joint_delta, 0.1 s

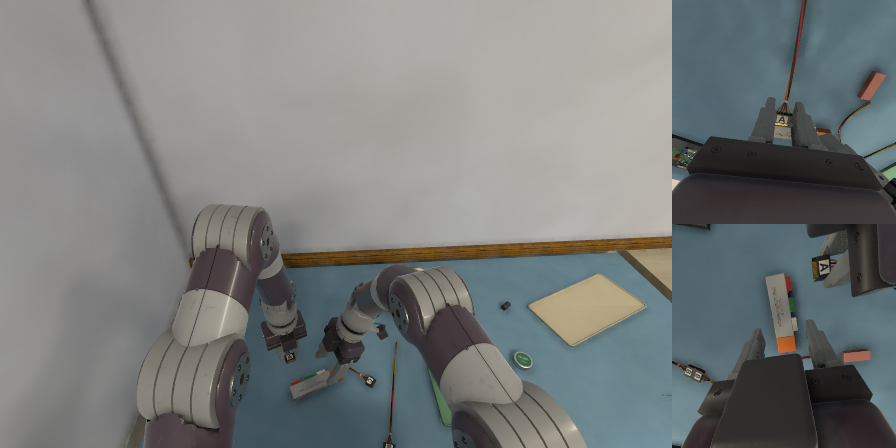R joints -28 48 26 73 39 44 -128, 410 108 62, -25 36 -90, 82 57 0, 60. L joints 4 42 11 110 0 16 -149, 428 213 64, 1 0 -100, 56 -83 0, 25. Torso joints 751. Base. Camera 27 17 819, 77 14 -63, 18 -98 0

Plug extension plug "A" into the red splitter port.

R497506501496504496500500 L501506503497501494496475 B500500500
